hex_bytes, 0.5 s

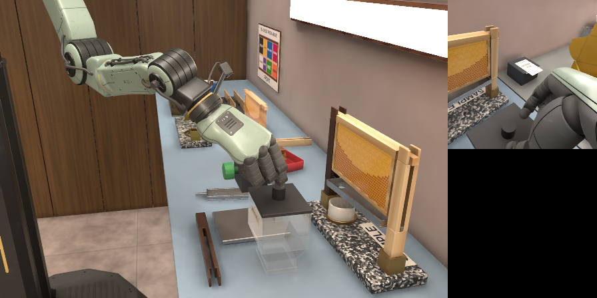R 78 350 732, 35 90 26, 62 -2 -78, 24, tips 19 26 149, 20 87 150, 8 52 90, -14 49 80. Camera 1348, 0 37 93, 100 1 0

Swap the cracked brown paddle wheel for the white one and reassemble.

7D287F81F84F8047B2C94800800800800800800800800800800800800
